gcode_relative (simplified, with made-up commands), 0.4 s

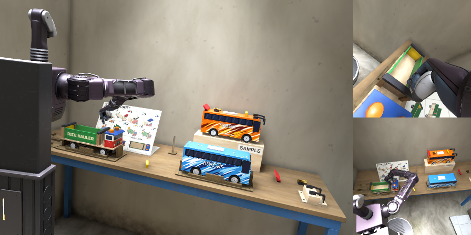R 485 -132 975, -1 0 -100, 25 97 0, 0, tips 18 38 68, 14 41 105, 5 37 62, -8 34 56, -19 32 50. Base. Camera -962 -614 1358, 98 4 -20, 7 -99 11

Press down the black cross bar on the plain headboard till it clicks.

G91 G1 X0.1 Y-0.7 Z-14.0 A0.2 B-0.2 C1.4 S0.0
